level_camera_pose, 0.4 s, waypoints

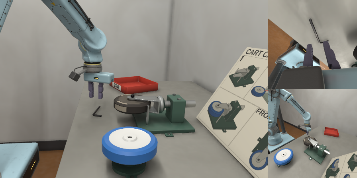R -145 237 748, -1 100 0, 96 0 -29, 26. Base. Camera 305, 1 27 96, 100 -4 0
R464559437499600500596500471026 B500500500

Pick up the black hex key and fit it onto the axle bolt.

R462566436500600500599500488026
